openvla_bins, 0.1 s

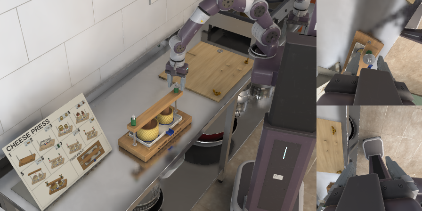R 691 -357 2084, 0 77 64, 96 17 -21, 94. L 85 -93 1917, 0 77 64, 92 25 -31, 52. Base. Camera 1361, 0 -77 -64

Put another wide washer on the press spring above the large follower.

128 128 128 128 128 128 255 131 117 127 128 128 128 141 128 128 128
